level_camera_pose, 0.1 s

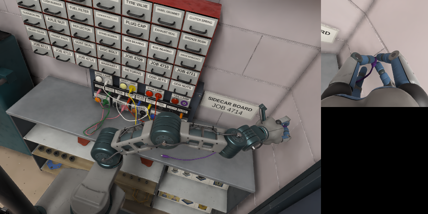R 598 578 539, 86 22 46, 47 0 -88, 6, tips 0 -12 156, 20 0 158, 0 13 157, -47 0 165. Base. Camera 1644, 10 70 71, 99 -14 0
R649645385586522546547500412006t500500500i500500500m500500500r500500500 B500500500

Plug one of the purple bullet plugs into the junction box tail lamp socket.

R650636389586518548549500413000t500528481m500458465
